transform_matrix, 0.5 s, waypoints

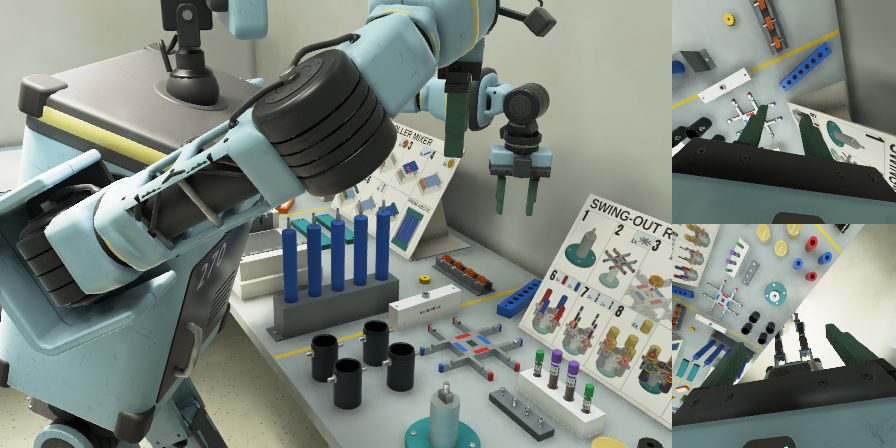R 430 -40 1304, 0 0 -100, 0 -100 0, 110. L 535 444 1035, -1 0 -100, 100 8 -1, 46. Base. Camera 459 -838 1508, -20 90 -38, 98 22 0
right matrix: 1.000 0.000 -0.001 0.430 0.000 -1.000 0.001 -0.040 -0.001 -0.001 -1.000 1.304; gripper: 0.110
left matrix: -0.082 0.997 -0.007 0.535 0.997 0.082 -0.001 0.444 0.000 -0.007 -1.000 1.035; gripper: 0.046
base: 0.000 0.000 0.000

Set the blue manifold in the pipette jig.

right matrix: 1.000 0.000 -0.002 0.430 0.000 -1.000 0.001 -0.040 -0.002 -0.001 -1.000 1.304
left matrix: 0.486 0.874 -0.001 0.567 0.874 -0.486 0.003 0.512 0.002 -0.002 -1.000 0.904
